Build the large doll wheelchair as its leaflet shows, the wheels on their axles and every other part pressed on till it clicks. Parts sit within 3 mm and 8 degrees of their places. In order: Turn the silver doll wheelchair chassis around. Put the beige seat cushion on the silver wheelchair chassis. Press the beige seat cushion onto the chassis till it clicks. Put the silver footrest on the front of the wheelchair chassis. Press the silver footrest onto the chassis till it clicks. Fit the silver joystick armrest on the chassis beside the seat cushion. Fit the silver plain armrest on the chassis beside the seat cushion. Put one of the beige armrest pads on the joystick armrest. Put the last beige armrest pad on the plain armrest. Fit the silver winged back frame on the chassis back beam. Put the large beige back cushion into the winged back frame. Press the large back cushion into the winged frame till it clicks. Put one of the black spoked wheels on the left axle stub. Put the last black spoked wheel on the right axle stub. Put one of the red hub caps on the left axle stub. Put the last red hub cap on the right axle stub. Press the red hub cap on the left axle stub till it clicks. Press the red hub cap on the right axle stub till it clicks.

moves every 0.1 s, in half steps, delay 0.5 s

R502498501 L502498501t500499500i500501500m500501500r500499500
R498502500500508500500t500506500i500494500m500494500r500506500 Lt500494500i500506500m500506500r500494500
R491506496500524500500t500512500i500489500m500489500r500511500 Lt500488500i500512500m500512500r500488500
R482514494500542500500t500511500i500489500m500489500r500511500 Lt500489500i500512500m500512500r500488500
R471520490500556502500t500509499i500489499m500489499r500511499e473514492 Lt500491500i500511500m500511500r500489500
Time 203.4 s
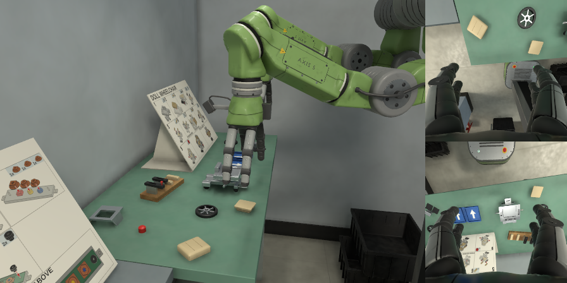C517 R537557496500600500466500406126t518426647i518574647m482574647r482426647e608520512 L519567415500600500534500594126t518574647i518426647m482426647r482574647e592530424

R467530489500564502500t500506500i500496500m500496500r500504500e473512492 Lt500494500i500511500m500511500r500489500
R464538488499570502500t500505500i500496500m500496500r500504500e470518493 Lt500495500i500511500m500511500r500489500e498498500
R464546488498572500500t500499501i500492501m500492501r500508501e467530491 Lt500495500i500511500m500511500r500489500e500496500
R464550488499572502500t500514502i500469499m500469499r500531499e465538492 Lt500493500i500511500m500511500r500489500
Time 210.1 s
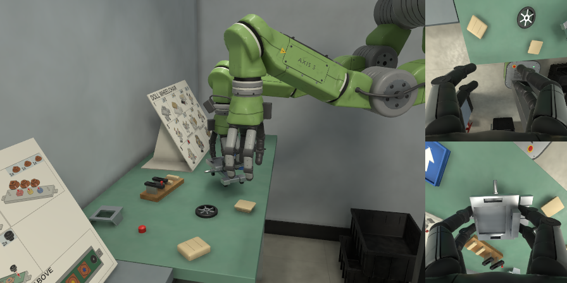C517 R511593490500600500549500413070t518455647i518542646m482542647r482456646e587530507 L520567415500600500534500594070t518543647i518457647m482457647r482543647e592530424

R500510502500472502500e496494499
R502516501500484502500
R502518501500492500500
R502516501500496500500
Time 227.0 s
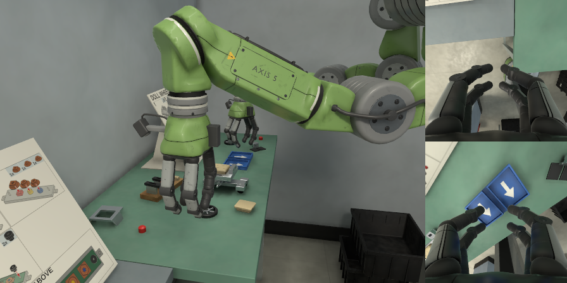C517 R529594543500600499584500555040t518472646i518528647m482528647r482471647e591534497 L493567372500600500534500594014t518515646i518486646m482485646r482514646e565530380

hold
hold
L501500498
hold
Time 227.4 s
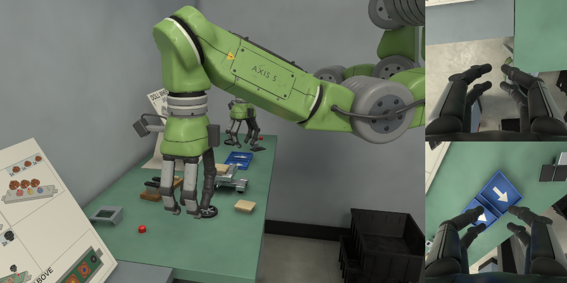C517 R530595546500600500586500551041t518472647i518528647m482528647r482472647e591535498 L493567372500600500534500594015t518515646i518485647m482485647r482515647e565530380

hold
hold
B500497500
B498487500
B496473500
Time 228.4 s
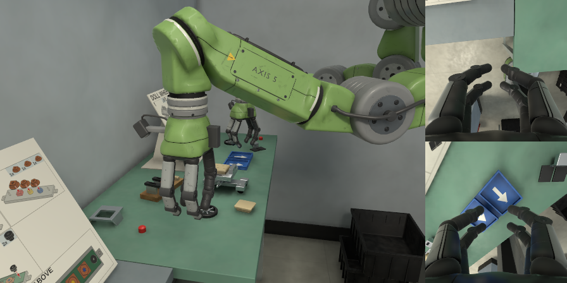C517 R531595548501600501586499551041t518472647i518528647m482528647r482472647e593535503 L494568373501600501534499594015t518515647i518485647m482485647r482515647e568530385

B494459500
B496471500
B499486500
hold
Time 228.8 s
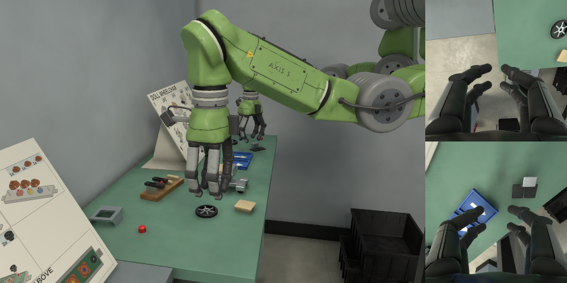C517 R540595566500600500586500551041t518472647i518528647m482528647r482472647e601535518 L503567391500600500534500594015t518515647i518485647m482485647r482515647e575530399

hold
hold
hold
hold
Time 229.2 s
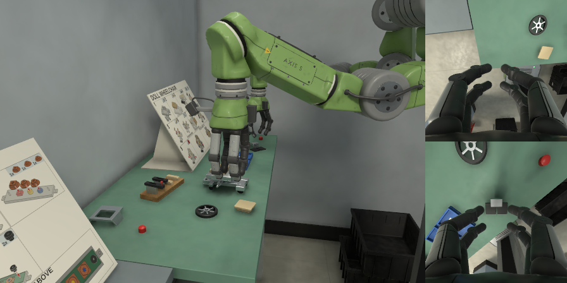C517 R549595582500600500586500551041t518472647i518528647m482528647r482472647e609535533 L512567407500600499534501594015t518515647i518485647m482485647r482515647e583530415

hold
hold
hold
hold
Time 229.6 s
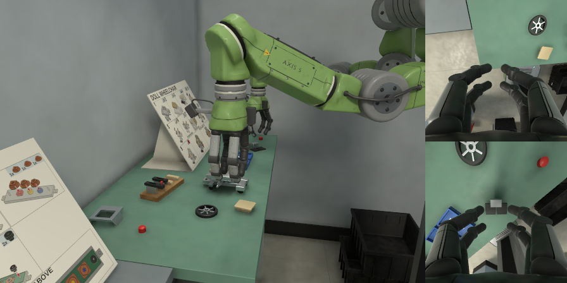C517 R548595581500600500586499552041t518472647i518528647m482528647r482472647e609535534 L511568406500600500534500594015t518515647i518485647m482485647r482515647e584530416

R499520496
R497542497
R499552496
R500546498
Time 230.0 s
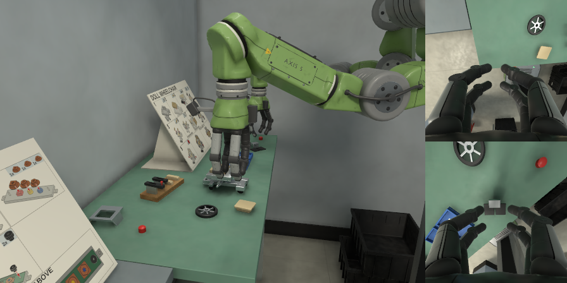C517 R549595582500600500586500551041t518472647i518528647m482528647r482472647e609535534 L512567407500600500534500594015t518515647i518485647m482485647r482515647e584530416

R500534500500502502500
R502522500
R502510500
R503504497
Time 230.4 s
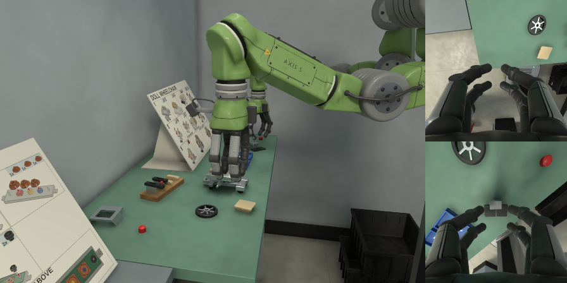C517 R548601581501600500586500551041t518472647i518528647m482528647r482472647e609538534 L511567407500600500534500594015t518515647i518485647m482485647r482515647e584530416

hold
hold
Rt500503500i500497500m500497500r500503500
Rt500509500i500491500m500491500r500508500
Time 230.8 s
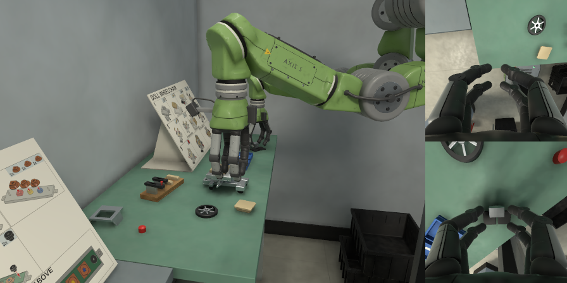C517 R548607582500600500586500551041t518472647i518528647m482528647r482472647e609540534 L511567407500600500534500594015t518515647i518485647m482485647r482515647e584530416

Rt500513500i500488500m500488500r500512500
Rt500509500i500491500m500491500r500508500
Rt500504498i500494498m500494498r500506498
Rt500508496i500486494m500489495r500510495
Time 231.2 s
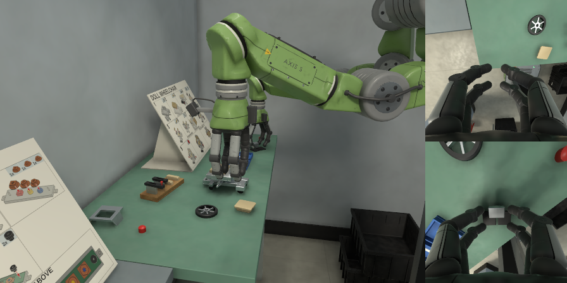C517 R548608581500600500586500551040t518472647i518528647m482528647r482473647e609540534 L511567407500600500534500594015t518515647i518485647m482485647r482515647e584530416

Rt500513494i500479491m500484493r500516493
Rm500486494
R500496500t500515494i500480492m500490496r500510496 L503498503500500502500
R498476499m500494498r500506498 L506500525502500508500
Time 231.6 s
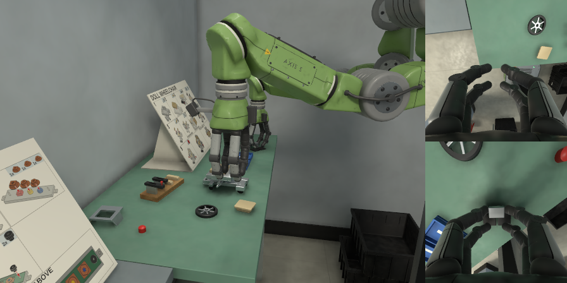C517 R548608581500600500586500551025t518481647i518521648m482517647r482483646e609540534 L511567407500600500534500594015t518515647i518485647m482485647r482515647e584530416

R490454492500506500500t500515495 L510502553506500515500
R461450474500524500500 L516506585507498523500
R430454455500542500500 L521510608511498530500
R408460439500556500500 L521518618512498534500
